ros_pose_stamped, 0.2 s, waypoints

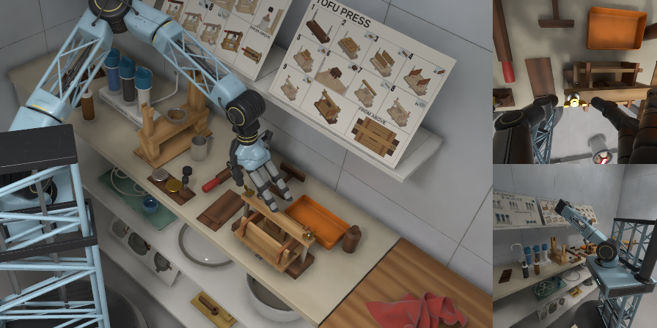R -15 -619 177, -12 -10 -99, -87 -46 16, 60, tips 0 -43 176, 30 123 158, 0 40 178, -30 123 158. Camera -1097 -153 1422, 66 -27 -70, -30 -95 9
pose: {position: {x: -0.0148, y: -0.6187, z: 0.1771}, orientation: {x: 0.855, y: -0.512, z: -0.027, w: 0.076}}
gripper: {position: 0.0597}
thumb: {thumb_x: 0.0000, thumb_y: -0.0429, thumb_z: 0.1760}
index: {index_x: 0.0303, index_y: 0.1232, index_z: 0.1583}
middle: {middle_x: 0.0000, middle_y: 0.0401, middle_z: 0.1778}
ring: {ring_x: -0.0303, ring_y: 0.1234, ring_z: 0.1579}

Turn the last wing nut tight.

pose: {position: {x: 0.0058, y: -0.6199, z: 0.1721}, orientation: {x: 0.891, y: -0.449, z: -0.021, w: 0.068}}
gripper: {position: 0.0603}
thumb: {thumb_x: 0.0000, thumb_y: -0.0428, thumb_z: 0.1754}
index: {index_x: 0.0303, index_y: 0.1248, index_z: 0.1567}
middle: {middle_x: 0.0000, middle_y: 0.0398, middle_z: 0.1780}
ring: {ring_x: -0.0303, ring_y: 0.1237, ring_z: 0.1574}
